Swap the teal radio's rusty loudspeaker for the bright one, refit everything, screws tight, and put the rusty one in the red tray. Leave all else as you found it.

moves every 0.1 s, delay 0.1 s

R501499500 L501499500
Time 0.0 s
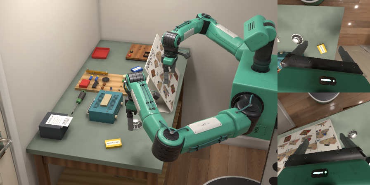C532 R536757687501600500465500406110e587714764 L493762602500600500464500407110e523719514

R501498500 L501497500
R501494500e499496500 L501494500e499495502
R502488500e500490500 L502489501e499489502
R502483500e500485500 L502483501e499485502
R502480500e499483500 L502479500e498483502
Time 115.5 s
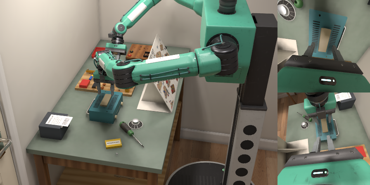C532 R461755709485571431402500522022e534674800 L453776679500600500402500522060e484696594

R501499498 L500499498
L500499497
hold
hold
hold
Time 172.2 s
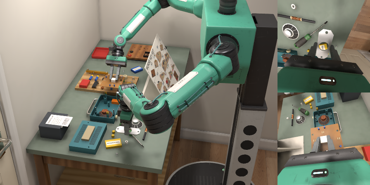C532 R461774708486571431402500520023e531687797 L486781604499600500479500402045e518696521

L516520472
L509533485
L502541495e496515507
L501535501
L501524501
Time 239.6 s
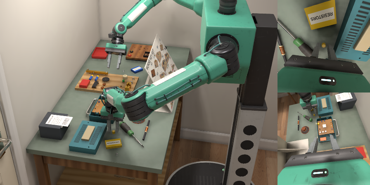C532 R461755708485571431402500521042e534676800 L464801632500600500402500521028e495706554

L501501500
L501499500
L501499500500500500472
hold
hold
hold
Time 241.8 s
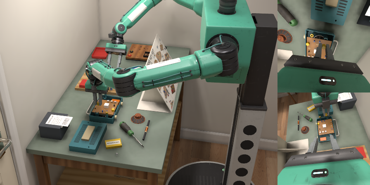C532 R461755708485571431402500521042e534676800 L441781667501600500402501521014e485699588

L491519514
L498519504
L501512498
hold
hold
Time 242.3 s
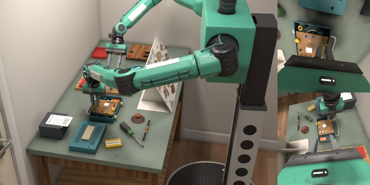C532 R461755708485571431402500521042e534676800 L439789671500600500402500521014e486704595

hold
hold
hold
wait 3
L501499498
hold
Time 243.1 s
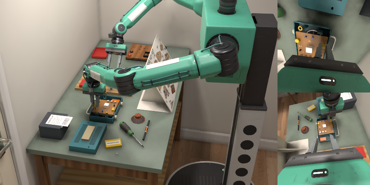C532 R461755708485571431402500521042e534676800 L439789671500600500402500521014e486704595

hold
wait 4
L500499500
L499500501500501500500
L499501501
L500503500
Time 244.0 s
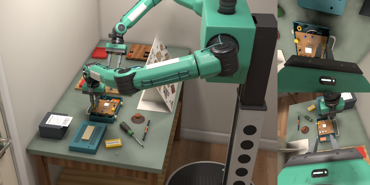C532 R461755708485571431402500521042e534676800 L438789671500600500402500521014e486705596

L501504499
L502505499
L502505499
L501505499
L501505499
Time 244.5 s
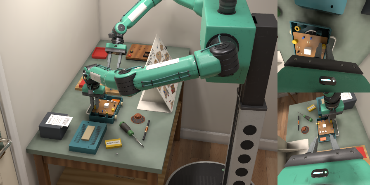C532 R461755708485571431402500521042e534676800 L438792671500600500402500521014e486707597

hold
L501499499
hold
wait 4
L501503498
L501507498
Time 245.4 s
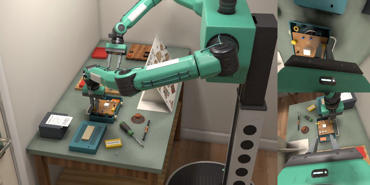C532 R461755708485571431402500521042e534676800 L438792671500600500402500521014e486707597

L501510498
L501514498
hold
L501512498
L501505498
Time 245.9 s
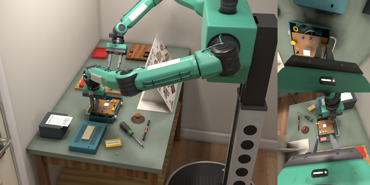C532 R461755708485571431402500521042e534676800 L438793671500600500402500521014e487708598

L501499498
L501497498
hold
hold
hold
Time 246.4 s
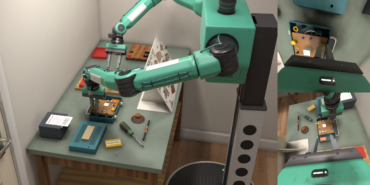C532 R461755708485571431402500521042e534676800 L438793671500600500402500521014e487707597

hold
hold
L501497499500500500514
hold
hold
L502500499
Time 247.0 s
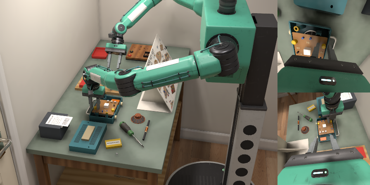C532 R461755708485571431402500521042e534676800 L438792671500600500402500521028e487707597

L501495499
L501486499
L505476496501500500493
L513471491e496483480
L523475482500500500500
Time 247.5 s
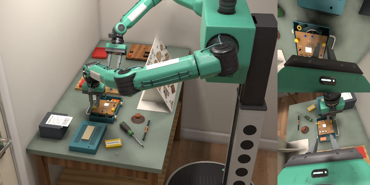C532 R461755708485571431402500521042e534676800 L439786670500600501402500521021e485702591

L535487473
L543497468
L545500466
L546500466e509497458
L546500466e510496461
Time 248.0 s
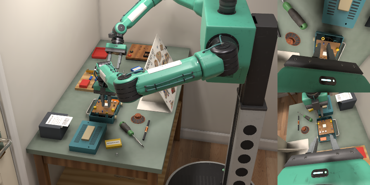C532 R461755708485571431402500521042e534676800 L459781656499600500402499521021e488699568

L546500467e512498462
L546501467e513499465
L545501466e515499465
L545500466e516498466
L546500466
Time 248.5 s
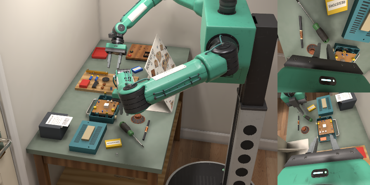C532 R461755708485571431402500521042e534676800 L483781638499600500402499521021e496697548

L545500467
L539508472
L527520481
L515527489
L506525496
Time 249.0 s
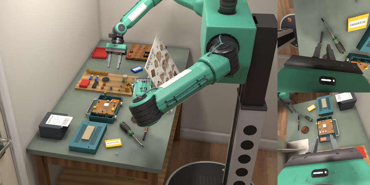C532 R461755708485571431402500521042e534676800 L502787625500600500402500521021e505702537

L502518499
hold
hold
hold
hold
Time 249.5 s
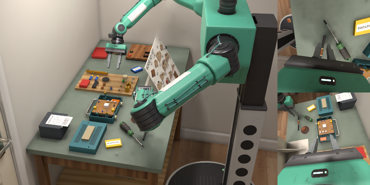C532 R461755708485571431402500521042e534676800 L503793624500600500402500521021e505704537

hold
L500500501
hold
hold
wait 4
L501505499500499500500
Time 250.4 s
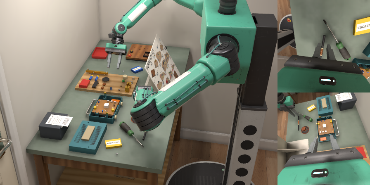C532 R461755708485571431402500521042e534676800 L502793625500600500402500521021e505704538

L502511499
L503515499500499500500e499506505
L502517499
L501516500
L501513500
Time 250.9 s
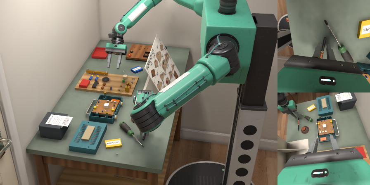C532 R461755708485571431402500521042e534676800 L503801625500600500402500520021e505708539

L501507499
hold
L501499500
L501499500500500501479
hold
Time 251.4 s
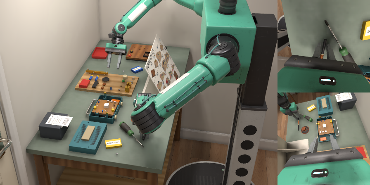C532 R461755708485571431402500521042e534676800 L503803625500600500402500520011e505709540

hold
hold
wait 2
L501491500
L501480500
L500465500
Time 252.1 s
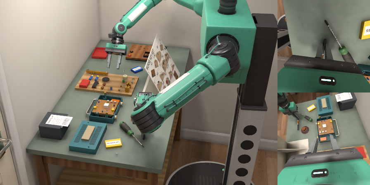C532 R461755708485571431402500521042e534676800 L503799625499600500402499520009e505707539

L499456501
L493457505e493476499
L484466511
L471480520
L461493527
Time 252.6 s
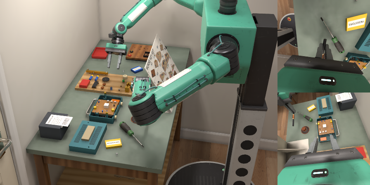C532 R461755708485571431402500521042e534676800 L496781629499600500402500520009e501697541

L457499530
L456499530
L456499530e483499535
L457499529501501500500e484498536
L457499529
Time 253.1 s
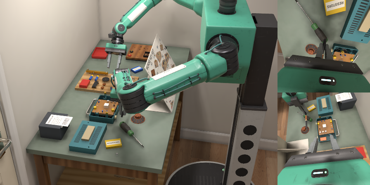C532 R461755708485571431402500521042e534676800 L472781645501600500402501521009e491697558

L457499530
L457499529
L458500528500501501500
L461503527
L467508522
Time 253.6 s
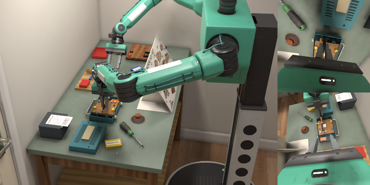C532 R461755708485571431402500521042e534676800 L448781661501600500402501522009e486700579

L480513513
L491516505e500509518
L499511499
L501504498
hold
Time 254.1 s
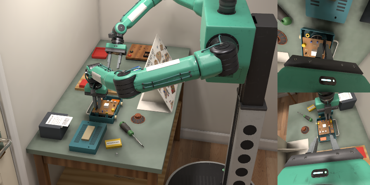C532 R461755708485571431402500521042e534676800 L442787665500600500402500522009e486703587

hold
hold
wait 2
L502498498
hold
hold
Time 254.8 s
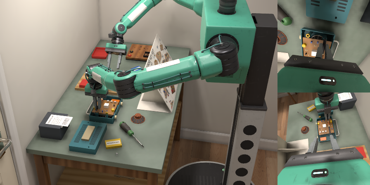C532 R461755708485571431402500521042e534676800 L443787665500600500402500522009e486703586

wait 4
L501499499
L501500499
L501501499
L501503499
L501504499
L501505499
L501504499
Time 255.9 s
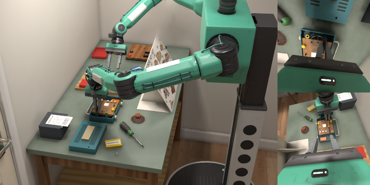C532 R461755708485571431402500521042e534676800 L442789665500600500402500522009e486704587

L501505499
L501505499
L501505499
L501503499
hold
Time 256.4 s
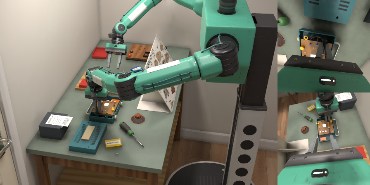C532 R461755708485571431402500521042e534676800 L442792665500600500402500522009e487706588

hold
L501503499
L501506499
L501510499
L501513499
hold
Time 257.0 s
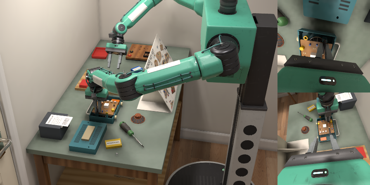C532 R461755708485571431402500521042e534676800 L442792665500600500402500522009e487707588

L501512498500500500500
L501506498
L501499498
L501498499
hold
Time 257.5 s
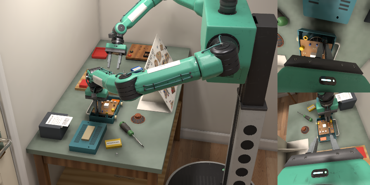C532 R461755708485571431402500521042e534676800 L442792665500600500402500522009e487707588

hold
hold
hold
L502498499500500500512
hold
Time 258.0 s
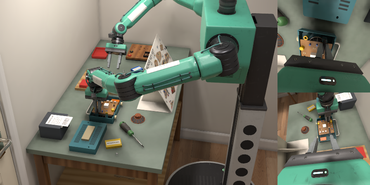C532 R461755708485571431402500521042e534676800 L442792665500600500402500522017e487706588

hold
hold
L500498499
L501492499
L501484498500500500539e498491498
L500475493e496485494
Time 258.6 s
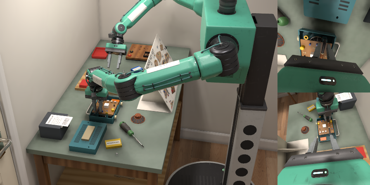C532 R461755708485571431402500521042e534676800 L443790665500600500402500522021e486704587

L498471486e497483486
L496479472e500488476
L494492459e504495469
L492498451500499500500e506499466
L492499451e507498467
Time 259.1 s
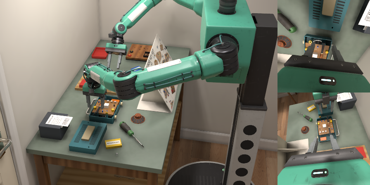C532 R461755708485571431402500521042e534676800 L440781651500600500402500522060e487698572

L492499450e509497466
L492499451e510497468
L493500455e509499474
L494501461e508499479
L496506474
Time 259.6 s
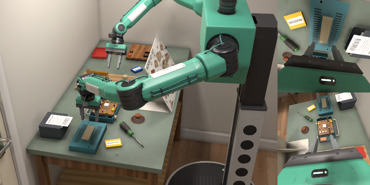C532 R461755708485571431402500521042e534676800 L436781626500600500402500521060e492697556

L498510486500499500500
L500508495
hold
hold
hold
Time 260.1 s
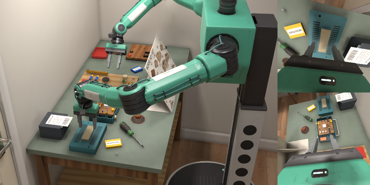C532 R461755708485571431402500521042e534676800 L435784621500600500402500520060e493698554

hold
hold
L501499500
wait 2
L501505500
L501511500
L501516499
L501517499500501500500
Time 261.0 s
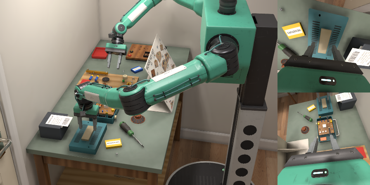C532 R461755708485571431402500521042e534676800 L434788621500600500402500520060e493700555

L501516499
L501512499
L501507499
hold
hold
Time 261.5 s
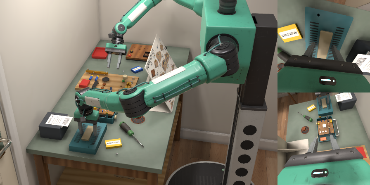C532 R461755708485571431402500521042e534676800 L434794621500600500402500521060e494704557

L502499500500500500460
L502499500500500500460
L501499500500500500460
L501499499500500500461
hold
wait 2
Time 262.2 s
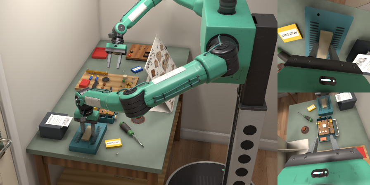C532 R461755708485571431402500521042e534676800 L435794621500600500402500521037e494704557

hold
L501490500
L501480500e498488498
L500465500
L501456501
L503456508
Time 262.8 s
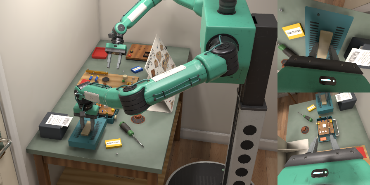C532 R461755708485571431402500521042e534676800 L434781621500600500402500521037e493697554

L507464517
L511479532e491492518
L514493544e488497529
L516498550
L517499550
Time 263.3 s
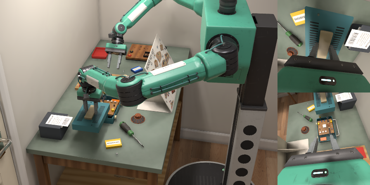C532 R461755708485571431402500521042e534676800 L440772639500600500402500521037e489693563

L517499550
L517498549
L517498550e492503542
L517499550e494502542
L515500546e496504541
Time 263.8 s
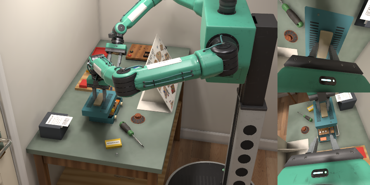C532 R461755708485571431402500521042e534676800 L448772666500600499402500521037e484695583

L514503540e499506535
L510508526
L505512511
L502509502
hold
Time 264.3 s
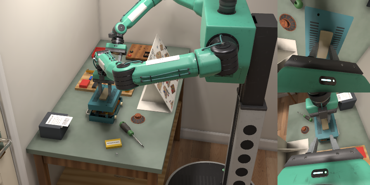C532 R461755708485571431402500521042e534676800 L452777679500600500402500521037e484698594

hold
hold
hold
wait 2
L501498498
hold
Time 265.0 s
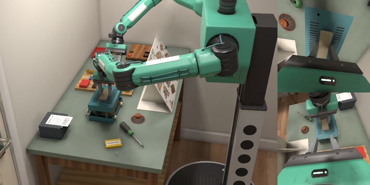C532 R461755708485571431402500521042e534676800 L452777679500600500402500521037e484698594

hold
hold
L501499499
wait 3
L503506497502500502500
L504513496503501504500
L504513496503501504500
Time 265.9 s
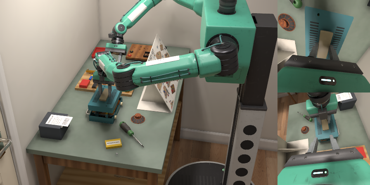C532 R461755708485571431402500521042e534676800 L452779678498600501402498521037e485700592

L502509497503500503500
L501506498
L501504499
L502502500
L502500501
